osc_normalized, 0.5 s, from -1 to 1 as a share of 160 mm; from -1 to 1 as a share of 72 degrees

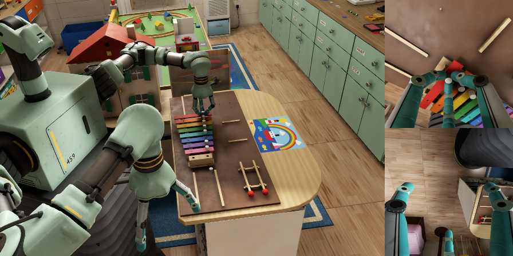R 428 -147 298, 0 0 -100, 0 100 0, 142, tips 0 -82 147, 71 41 147, -71 41 147. L 258 592 63, 0 0 -100, 100 4 0, 12, tips 0 14 145, 13 -7 146, -12 -8 146. Base. Camera 701 -541 863, -33 74 -59, 93 35 -7

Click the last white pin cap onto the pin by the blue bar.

[-0.002, -0.001, 0.001, 0.000, 0.000, 0.000, -1.00, 0.000, 0.000, 0.000, 0.000, 0.000, 0.000, 0.000, 0.000, 0.000, 0.095, -0.222, 0.167, -0.001, 0.000, -0.150, 0.65, 0.000, 0.030, 0.003, 0.025, -0.017, 0.007, -0.030, -0.016, 0.002, 0.000, 0.000, 0.000]
